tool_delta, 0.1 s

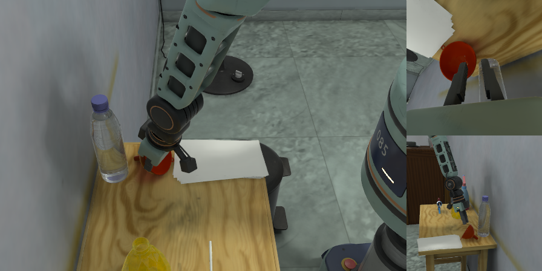R -112 687 623, -27 93 25, -52 8 -85, 24. Camera 748, 0 69 72, 100 0 0

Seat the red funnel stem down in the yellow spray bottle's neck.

R500500512500501500500
